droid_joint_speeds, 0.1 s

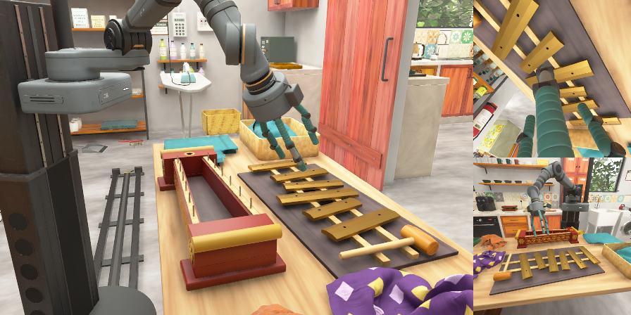R joints -12 50 53 84 35 51 -31, 685 -133 169, 43 33 -84, -71 -46 -54, 85. Torso joints 846. Base. Camera 655 -974 440, -13 94 -32, 99 14 0

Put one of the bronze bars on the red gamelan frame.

[0.26, -0.58, 0.62, -0.78, -0.03, -0.07, 0.42, 0.50, 0.000, 0.000, 0.000, 0.00]
